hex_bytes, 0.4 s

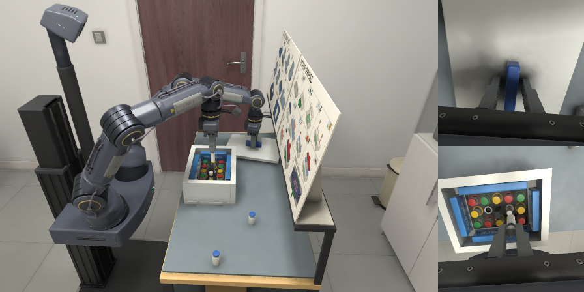R -34 571 923, 0 100 -1, -6 -1 -100, 13. L 150 728 1202, 0 100 0, -27 0 -96, 33. Base. Camera 774, -1 52 85, 100 2 0

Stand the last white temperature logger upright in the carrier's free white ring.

79D513A96800800800FFF7FE7FB801800800800B31800800800
